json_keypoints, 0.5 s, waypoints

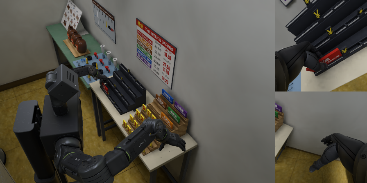R 528 -226 406, 0 0 -100, 100 0 0, 81, tips 13 -10 103, 18 89 104, 3 90 105, -11 90 102, -24 88 86. L 275 660 62, 1 -13 -99, -93 -37 4, 11, tips 12 -21 105, 13 -53 106, 5 -36 60, -8 -34 53, -18 -33 48. Base. Camera 251 -849 1344, 14 73 -67, 98 -19 0
{"right": {"points": [527.9, -225.8, 525.8, 477.5, -225.9, 405.9, 578.1, -225.8, 405.8], "thumb": [12.5, -10.3, 103.3], "index": [17.7, 89.0, 104.3], "middle": [3.3, 89.6, 105.3], "ring": [-10.5, 89.9, 102.2], "little": [-23.7, 87.8, 85.8]}, "left": {"points": [274.3, 676.2, 180.5, 261.1, 654.7, 62.2, 289.8, 666.2, 60.9], "thumb": [12.5, -21.2, 105.1], "index": [12.9, -53.0, 106.3], "middle": [5.5, -36.3, 60.3], "ring": [-8.3, -33.6, 53.1], "little": [-18.4, -33.1, 47.8]}, "base": [0.0, 0.0, 0.000]}

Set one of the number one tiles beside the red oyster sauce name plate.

{"right": {"points": [527.8, -226.0, 525.9, 477.4, -225.8, 405.9, 578.0, -225.8, 405.8]}, "left": {"points": [274.8, 674.4, 195.6, 261.9, 653.9, 77.0, 290.3, 665.2, 75.9], "thumb": [12.5, -22.3, 104.3], "index": [12.9, -56.0, 105.3], "middle": [5.5, -36.3, 61.4], "ring": [-8.3, -33.7, 54.3], "little": [-17.4, -33.1, 49.0]}, "base": [-0.1, 0.1, 0.000]}
